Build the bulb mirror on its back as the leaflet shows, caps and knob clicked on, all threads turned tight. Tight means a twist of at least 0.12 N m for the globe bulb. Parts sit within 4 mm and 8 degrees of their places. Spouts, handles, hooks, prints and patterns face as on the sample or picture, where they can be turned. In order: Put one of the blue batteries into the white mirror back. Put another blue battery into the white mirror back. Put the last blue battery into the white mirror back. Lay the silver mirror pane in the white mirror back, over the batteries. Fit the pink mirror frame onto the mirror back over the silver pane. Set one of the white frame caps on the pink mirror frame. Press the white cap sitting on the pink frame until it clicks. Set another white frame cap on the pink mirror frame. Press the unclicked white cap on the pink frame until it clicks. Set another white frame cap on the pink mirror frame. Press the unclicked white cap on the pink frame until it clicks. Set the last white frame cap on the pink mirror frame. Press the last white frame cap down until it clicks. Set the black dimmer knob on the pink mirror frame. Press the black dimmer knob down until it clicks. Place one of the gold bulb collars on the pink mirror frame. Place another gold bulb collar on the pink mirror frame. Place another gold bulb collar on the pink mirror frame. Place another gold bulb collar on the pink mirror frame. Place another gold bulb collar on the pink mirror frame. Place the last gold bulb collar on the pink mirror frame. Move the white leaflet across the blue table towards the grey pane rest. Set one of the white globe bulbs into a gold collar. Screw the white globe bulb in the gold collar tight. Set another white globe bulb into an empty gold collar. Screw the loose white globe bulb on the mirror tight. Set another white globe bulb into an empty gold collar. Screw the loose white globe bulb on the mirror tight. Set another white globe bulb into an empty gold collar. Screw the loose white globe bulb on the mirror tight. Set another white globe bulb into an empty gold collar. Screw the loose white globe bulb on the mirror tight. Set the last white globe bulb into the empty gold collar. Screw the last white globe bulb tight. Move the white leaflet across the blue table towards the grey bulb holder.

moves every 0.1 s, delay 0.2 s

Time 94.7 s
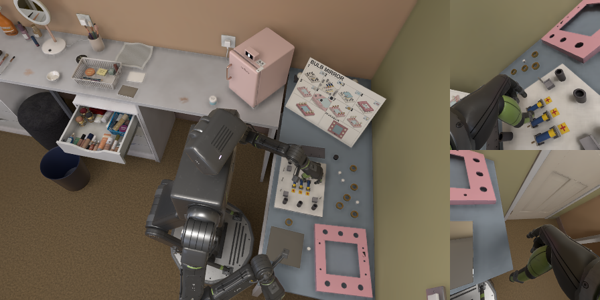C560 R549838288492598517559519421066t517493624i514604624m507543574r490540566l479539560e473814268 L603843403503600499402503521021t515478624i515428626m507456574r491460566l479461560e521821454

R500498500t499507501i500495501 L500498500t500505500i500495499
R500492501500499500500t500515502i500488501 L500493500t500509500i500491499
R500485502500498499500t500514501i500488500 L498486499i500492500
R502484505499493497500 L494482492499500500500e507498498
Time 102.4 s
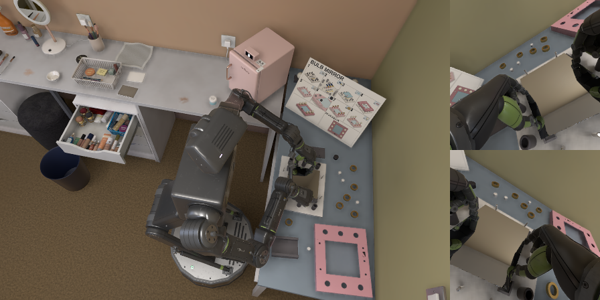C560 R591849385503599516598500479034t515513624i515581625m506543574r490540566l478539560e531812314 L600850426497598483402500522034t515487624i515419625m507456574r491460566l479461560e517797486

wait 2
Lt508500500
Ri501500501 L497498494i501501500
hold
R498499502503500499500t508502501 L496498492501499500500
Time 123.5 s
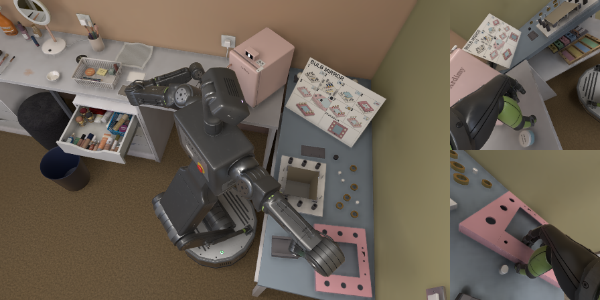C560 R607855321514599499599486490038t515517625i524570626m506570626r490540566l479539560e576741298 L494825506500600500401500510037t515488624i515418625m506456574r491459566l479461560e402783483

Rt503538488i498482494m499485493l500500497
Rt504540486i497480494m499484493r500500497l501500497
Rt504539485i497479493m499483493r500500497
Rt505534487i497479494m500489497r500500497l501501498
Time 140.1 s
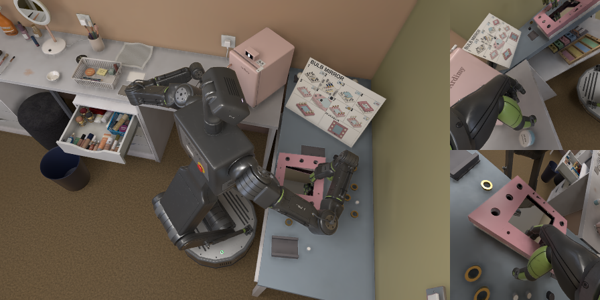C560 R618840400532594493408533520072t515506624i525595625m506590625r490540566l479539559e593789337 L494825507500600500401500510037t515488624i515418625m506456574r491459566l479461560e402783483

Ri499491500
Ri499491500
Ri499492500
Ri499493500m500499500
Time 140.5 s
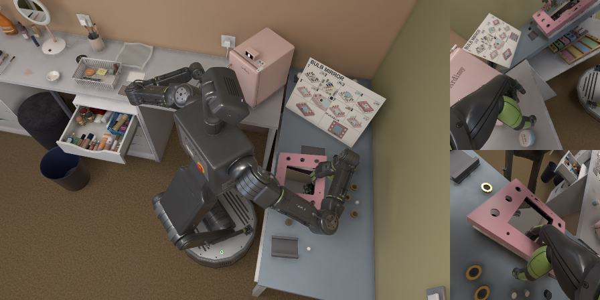C560 R618838400532594493408533520068t515506624i524590625m506587625r490540566l479539559e593788337 L494825507500600500401500510037t515488624i515418625m506456574r491459566l479461560e402783483

hold
Ri500493500m500501500
Rt499500500i500493501m500502500
hold
Rm500502500
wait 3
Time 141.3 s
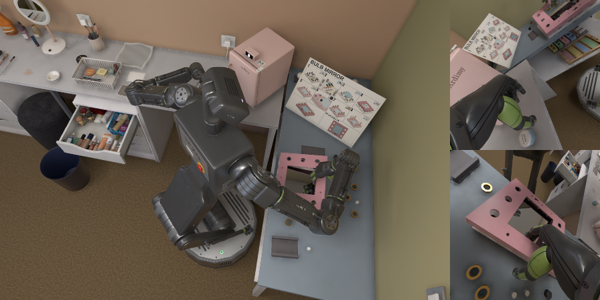C560 R619838400532594493408533520067t515506624i524587626m506588625r490540566l479539559e593788337 L494825507500600500401500510037t515488624i515418625m506456574r491459566l479461560e402783483

hold
hold
Ri499495500
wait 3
Ri500496500
hold
hold
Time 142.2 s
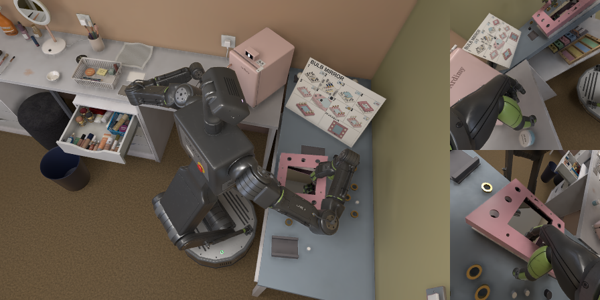C560 R619838400532594493408533520066t515506624i523587626m506588625r490540566l479539559e593788337 L494825507500600500401500510037t515488624i515418625m506456574r491459566l479461560e402783483

R500501500i500497500
R500503500
R500506500
R500508499
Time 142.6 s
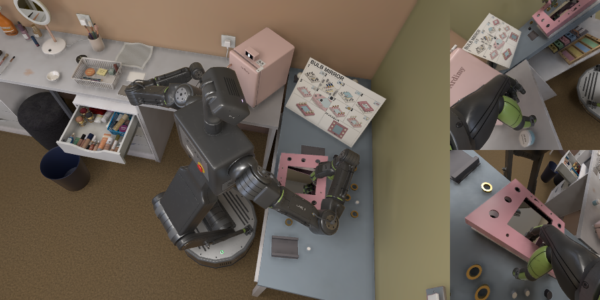C560 R619838400532594493408533520066t515506624i524586626m506588625r490540566l479539559e593788337 L494825507500600500401500510037t515488624i515418625m506456574r491459566l479461560e402783483

R500509499i500499499
R500508500
R500506500
R500505499i500501500
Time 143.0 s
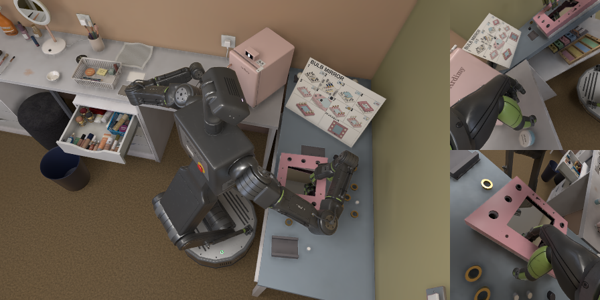C560 R619842400532594493408533520065t515506624i523585625m506588625r490540566l479539559e592789337 L494825506500600500401500510037t515488624i515418625m506456574r491459566l479461560e402783483

R499503499
R497500500i500501501
R497499501
R498499500
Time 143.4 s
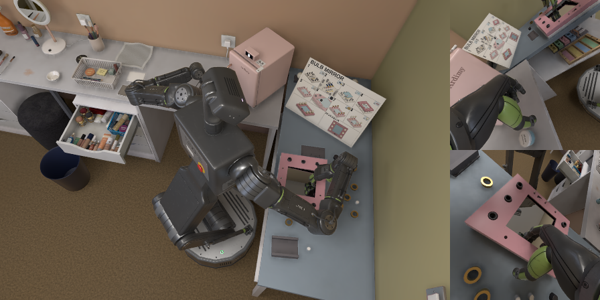C560 R619844400532594493408533520066t515506624i524587625m506588625r490540566l479539559e592790338 L494825507500600500401500510037t515488624i515418625m506456574r491459566l479461560e402783483

R498499500
R497499500i500501500
R497499500
R497499500
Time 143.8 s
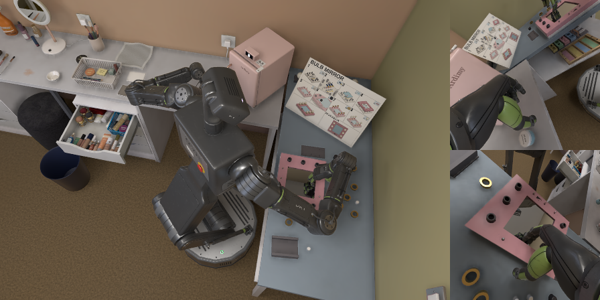C560 R618844400532594493408533520067t515506624i524587626m506588625r490540566l479539559e592790338 L494825507500600500401500510037t515488624i515418625m506456574r491459566l479461560e402783483

hold
hold
hold
R500493499
R500485499
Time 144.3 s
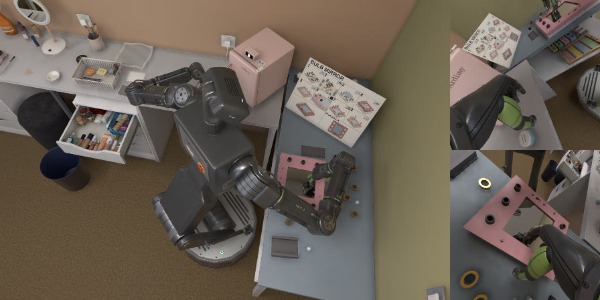C560 R617844400532594493408533520067t515506624i524588626m506588625r490540566l479539559e592790337 L494825507500600500401500510037t515488624i515418625m506456574r491459566l479461560e402783483

R500475500
R500467500
R500461499
R500458499e511478498
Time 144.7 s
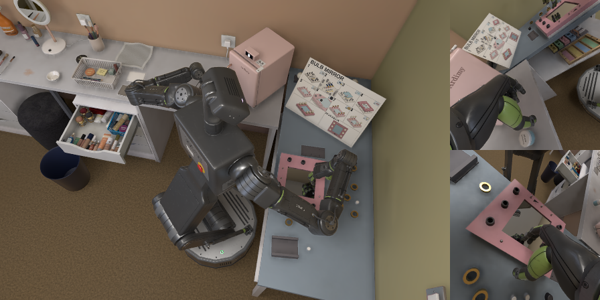C560 R617838400532594493408533520067t515506624i524588626m506588625r490540566l479539559e593788337 L494825506500600500401500510037t515488624i515418625m506456574r491459566l479461560e402783483

R500458499e513470497
R500458500e512468497
R500461500e510470498
R500465499e508473498
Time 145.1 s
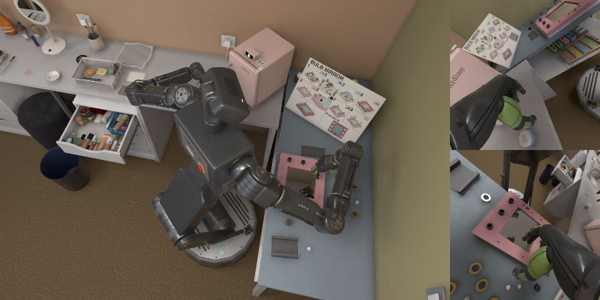C560 R617821400532594493408533520067t515506624i524588626m506588625r490540566l479539559e597779336 L494825507500600500401500510037t515488624i515418625m506456574r491459566l479461560e402783483

R500474499e505481499
R500483499
R500492500
hold
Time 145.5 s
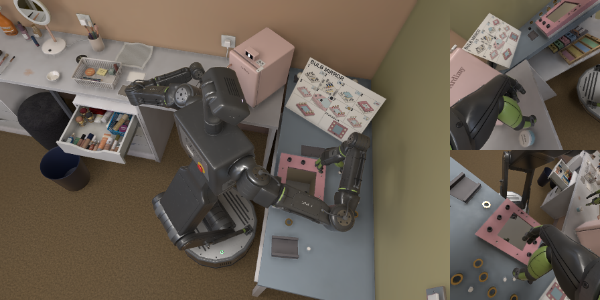C560 R617806400532594493408533520067t515506624i524588626m506588625r490540566l479539559e600768335 L494825507500600500401500510037t515488624i515418625m506456574r491459566l479461560e402783483

hold
R500499499
hold
R499500499
R499502498501500501500
R499505496501500502500
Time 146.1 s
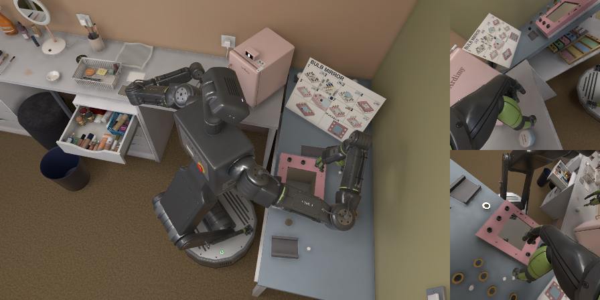C560 R617804400532594493408533521067t515506624i524588626m506588625r490540566l479539559e601767336 L494825507500600500401500510037t515488624i515418625m506456574r491459566l479461560e402783483

R499508495501499503500e496509496
R498511493502499504500e495512495
R497513491502500504500e494513494
R497515489502500505500e492514491
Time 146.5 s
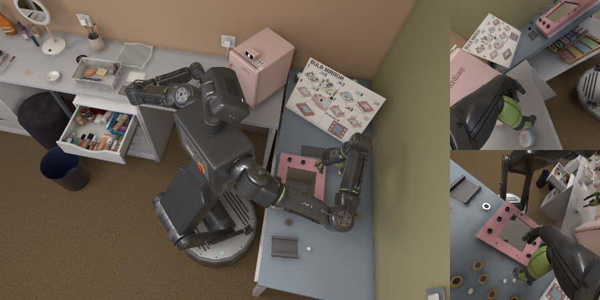C560 R617806399530595494407530520067t515506624i524588626m506588625r490540566l479539559e600769334 L494825506500600500401500510037t515488624i515418625m506456574r491459566l479461560e402783483

R496517487503500506500e490515489
R496519484503501506500e488516487
R495521481503501506500e486516485
R494523479503501506500e485515484
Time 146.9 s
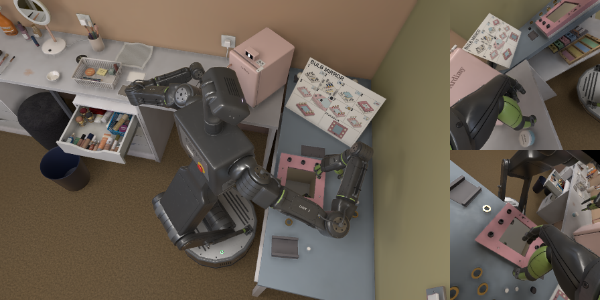C560 R615813395522598498405522521067t515506624i524588626m506588625r490540566l479539559e596775331 L494825507500600500401500510037t515488624i515418625m506456574r491459566l479461560e402783483

R494523476503501506500e483514482
R493523473503501506500e482514482
R492523471503502506500e481512481
R492523468502502506500e479510480
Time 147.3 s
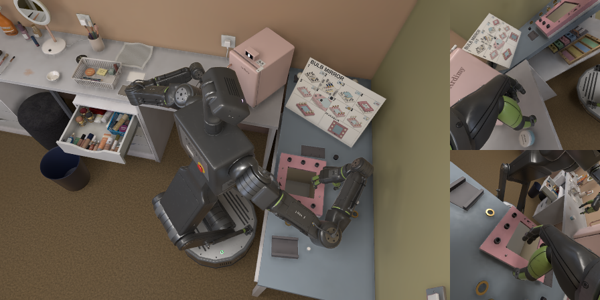C560 R613823386513599502404512523067t515506624i524588626m506588625r490540566l479539559e590782324 L494825506500600500401500510037t515488624i515418625m506456574r491459566l479461560e402783483

R492521467502502505500e479507480
R490520465501502504500e478505480
R490518464501502504500e479502480
R490516462500502503500e479500480
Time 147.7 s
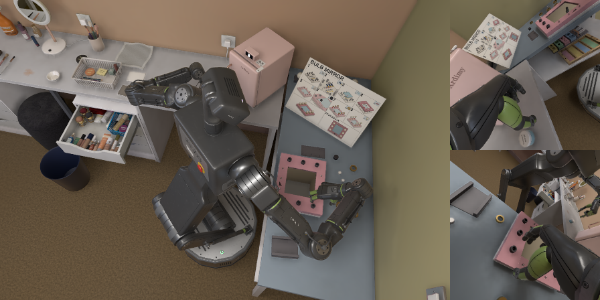C560 R610832374505600505403504526067t515506624i524588626m506588625r490540566l479539559e581786315 L494825506500600500401500510037t515488624i515418625m506456574r491459566l479461560e402783483

R490514463499502503500e480498481
R490511463e482495482
R490509464499501502500e483494484
R491506466e484493485
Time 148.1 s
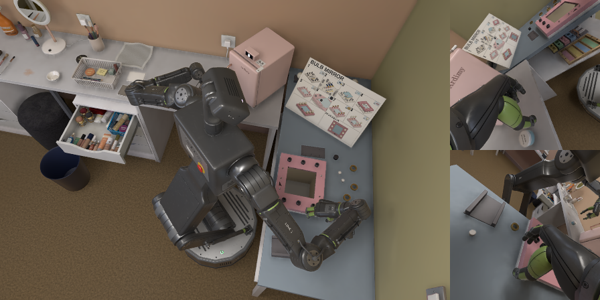C560 R605841356500600506404498529067t515506624i524588626m506588625r490540566l479539559e573786306 L494825506500600500401500510037t515488624i515418625m506456574r491459566l479461560e402783483

R491505468498500501500e486491486
R492503470e488491488
R493501472498500501500
R494500475498499501500
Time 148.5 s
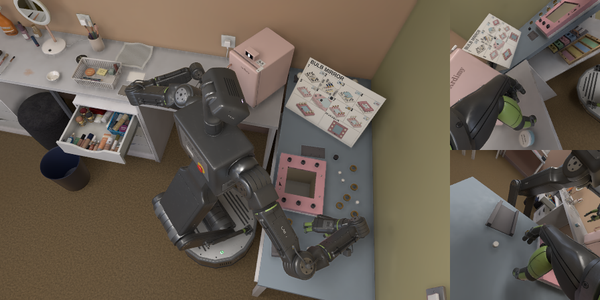C560 R601844341498600505405497530067t515506624i524588626m506588625r490540566l479539559e566783299 L494825506500600500401500510037t515488624i515418625m506456574r491459566l479461560e402783483

R495500479
R496499483
R496499486498499500500
R497499489
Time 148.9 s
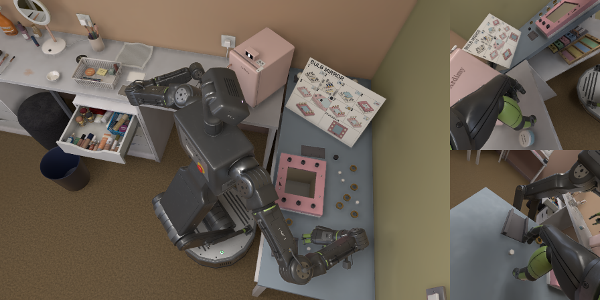C560 R599845330497600503404496529067t515506624i524588626m506588625r490540566l479539559e562779295 L494825506500600500401500510037t515488624i515418625m506456574r491459566l479461560e402783483

R499498493e499494497
R500499496
R500499499
hold
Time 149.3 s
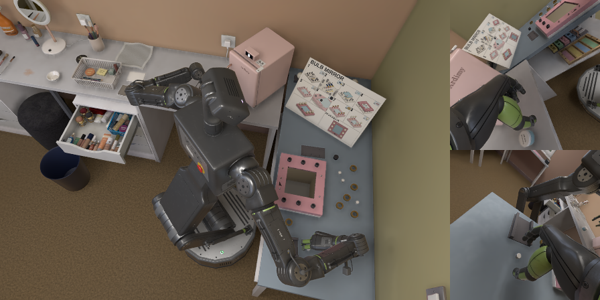C560 R598844324497600501404497528067t515506624i524588626m506588625r490540566l479539559e560777293 L494825506500600500401500510037t515488624i515418625m506456574r491459566l479461560e402783483

hold
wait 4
R501499502
hold
hold
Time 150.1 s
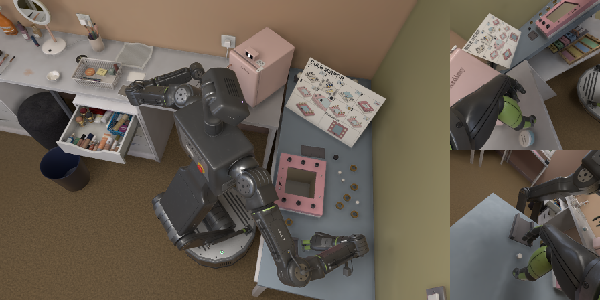C560 R598844324497600501404497528067t515506624i524588626m506588625r490540566l479539559e560777293 L494825506500600500401500510037t515488624i515418625m506456574r491459566l479461560e402783483

hold
R500505500t500510500i500491500m500491500e503499501
R499510500500500501500t500512500i500489500m500488500e505496501
R500511500t500512500i500489500m500488500e506496501
